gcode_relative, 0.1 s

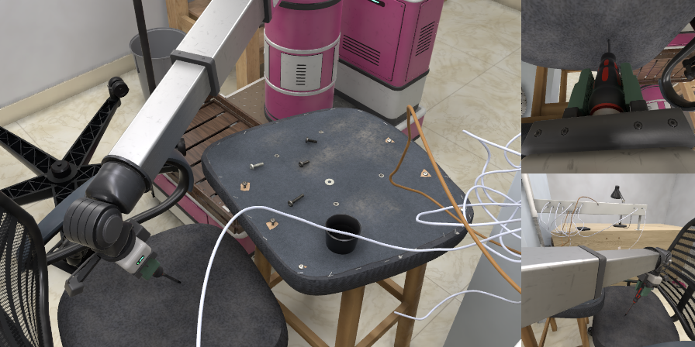R 766 412 579, -36 -6 -93, 17 -99 0, 32. Camera 1015 1031 1399, -48 -55 -69, -75 67 -1

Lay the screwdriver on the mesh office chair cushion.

G91 G1 X12.7 Y2.0 Z-9.2 A0.3 B-2.4 C0.0 S29.5
